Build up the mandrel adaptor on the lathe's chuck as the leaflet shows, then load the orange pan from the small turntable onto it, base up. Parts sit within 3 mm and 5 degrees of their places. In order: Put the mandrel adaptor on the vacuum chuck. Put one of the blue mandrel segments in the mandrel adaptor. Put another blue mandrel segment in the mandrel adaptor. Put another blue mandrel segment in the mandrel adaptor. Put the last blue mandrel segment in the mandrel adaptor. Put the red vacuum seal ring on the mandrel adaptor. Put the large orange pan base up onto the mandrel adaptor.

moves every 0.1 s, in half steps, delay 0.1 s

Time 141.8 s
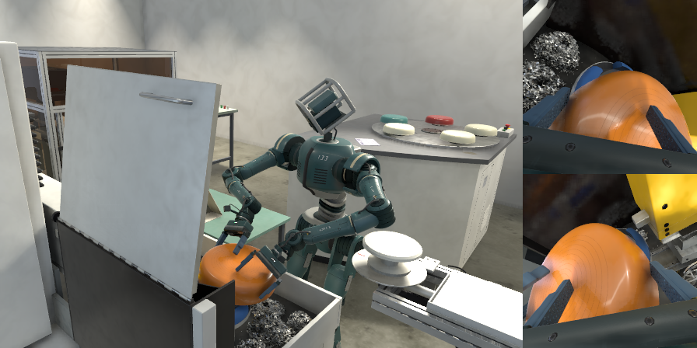C518 R474684578457559431433530568110e474648688 L495691538427560467432445549110e605629557

R477500429 L440500462
R480502438 L442498469
R487504444 L450500477e425474520
R491502452 L455496483
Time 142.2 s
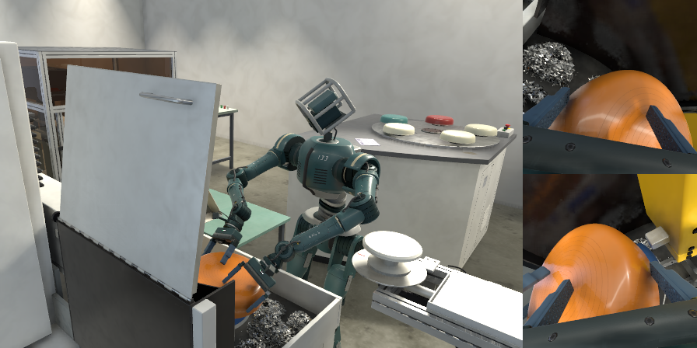C518 R465686565457559432433529568110e480646677 L486694525427560468433443548110e591626560

R504496466 L466488494
hold
R521488485
hold
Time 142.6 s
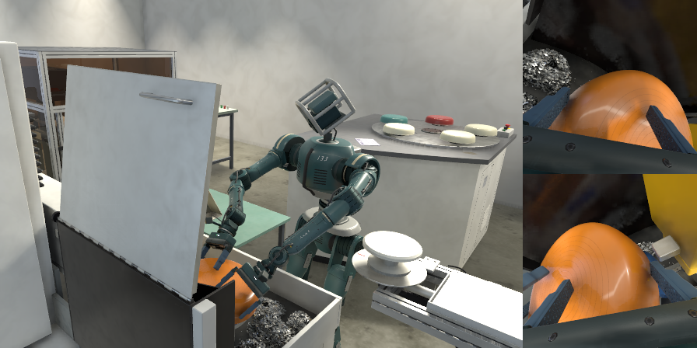C518 R461688560457559432433529568110e484646673 L481695520427560468433444548110e580621563

hold
hold
hold
R518494487498494493500 L481490515504500501500e505518497
R515498485499496489500 L479498517509502498500e511540497
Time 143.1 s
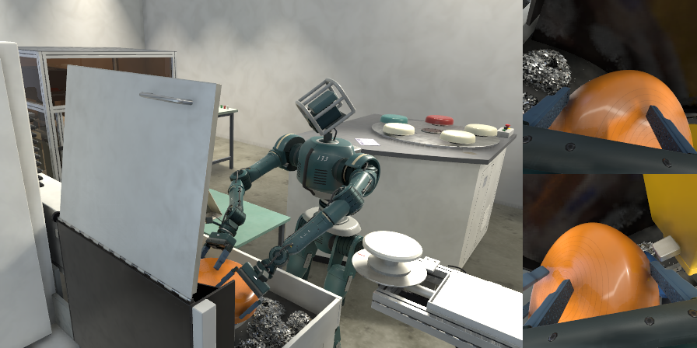C518 R461688560457559432433529568110e484646673 L482695520427560468433444548110e580621563

R512500487499496487500 L480504519514504496500
R514504487501496488500 L479506523514506496500
R511508491499496489500 L476508526509506498500
R509514492 L475514528
